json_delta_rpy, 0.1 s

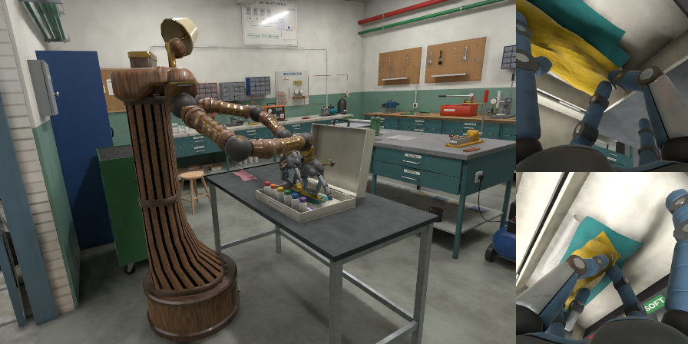R 730 -348 69, 25 9 -96, -94 -21 -26, 0, tips 0 1 176, 116 0 177, 0 21 175, -116 0 177. L 667 -155 68, 24 9 -97, -96 -14 -25, 0, tips 0 26 180, 127 0 172, 0 7 175, -116 0 177. Base. Camera 202 -1811 590, 14 96 -26, 99 -16 -5

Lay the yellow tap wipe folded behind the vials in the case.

{"right": {"position": {"x": -5.8, "y": -2.4, "z": -3.9}}, "left": {"position": {"x": -5.2, "y": -2.0, "z": -3.5}}}
